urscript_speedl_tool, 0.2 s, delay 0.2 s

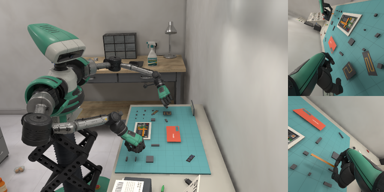R -68 706 917, -1 100 0, 99 0 -13, 0, tips 18 36 107, 19 53 108, 7 45 65, -10 42 58, -22 41 52. L 131 683 1371, 44 90 -3, 7 0 100, 31, tips 16 -15 108, 16 -79 109, 6 -43 74, -10 -40 66, -21 -39 59. Base. Camera 752, -2 40 92, 100 4 0

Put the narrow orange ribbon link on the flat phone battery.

speedl(in_tool([0.230, -0.004, -0.004, 0.00, 0.00, 0.00]), a=5) # right
rq_move(255) # right
set_thumb([0.000, 0.000, 0.000]) # right
set_index([0.000, 0.000, 0.000]) # right
set_middle([0.000, 0.000, 0.000]) # right
set_ring([0.000, 0.000, 0.000]) # right
set_little([0.000, 0.000, 0.000]) # right
speedl(in_tool([0.000, 0.000, 0.000, 0.00, 0.00, 0.00]), a=5) # left
rq_move(173) # left
set_thumb([0.000, 0.000, 0.000]) # left
set_index([0.000, 0.000, 0.000]) # left
set_middle([0.000, 0.000, 0.000]) # left
set_ring([0.000, 0.000, 0.000]) # left
set_little([0.000, 0.000, 0.000]) # left
set_base([0.000, 0.000, 0.00])
